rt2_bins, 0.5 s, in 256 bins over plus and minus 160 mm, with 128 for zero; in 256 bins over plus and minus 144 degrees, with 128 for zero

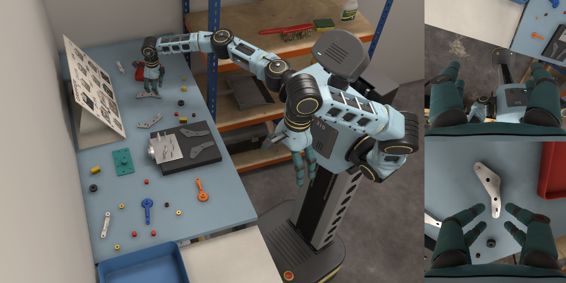R 337 -715 58, 0 0 -100, -75 -66 0, 32, tips 19 -24 131, 19 24 131, -19 24 131, -19 -24 131. L 412 167 532, 0 0 -100, 0 -100 0, 112, tips 19 66 131, 19 -66 131, -19 -66 131, -19 66 131. Base. Camera 954 600 1375, -38 -53 -76, -83 56 2

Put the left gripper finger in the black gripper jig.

0 128 128 101 128 128 128 182 128 128 128 128 128 128 128 128 128 128 128 128 128 128 128 128 128 128 0 128 128 128 128 128 128 128 128 128 128 128 128 128 128 128
